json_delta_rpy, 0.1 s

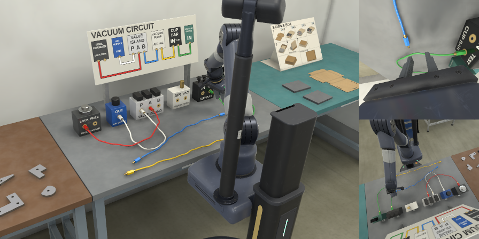R 502 -275 947, 4 -35 -94, 99 11 0, 34. Base. Camera -819 902 1867, 70 -49 -52, -56 -83 4

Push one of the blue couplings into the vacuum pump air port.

{"arm": {"position": {"x": -8.8, "y": 4.0, "z": -5.2}, "rotation": {"roll": 0.2, "pitch": -0.1, "yaw": -2.6}}}
